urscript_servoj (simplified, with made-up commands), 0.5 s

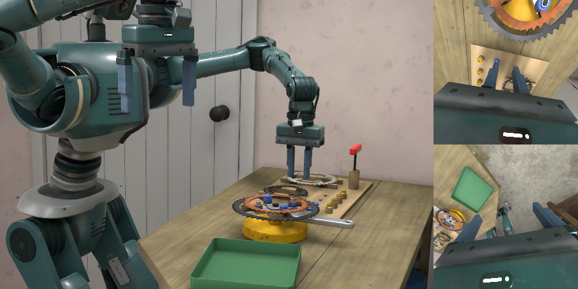R joints 146 57 -128 83 -64 106 -138, 436 -400 1206, 0 1 -100, -39 -92 0, 110. L joints 106 40 -113 97 100 -76 -37, 484 196 963, 0 0 -100, -100 0 0, 29. Torso joints 405. Base. Camera 945 -1261 1339, -42 89 -20, 90 43 1
right: servoj([2.5557, 0.9962, -2.2297, 1.4481, -1.1084, 1.8447, -2.4002])
right: rq_move(0)
left: servoj([1.8435, 0.7061, -1.9725, 1.6889, 1.7517, -1.3304, -0.6544])
left: rq_move(187)
set_torso([0.405])
set_base([0.000, 0.000, 0.0000])

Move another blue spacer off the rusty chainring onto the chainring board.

right: servoj([2.5566, 0.9935, -2.2286, 1.4444, -1.1069, 1.8473, -2.4009])
left: servoj([1.8375, 0.4679, -1.9358, 1.7385, 1.7716, -1.2970, -0.3747])
set_torso([0.404])
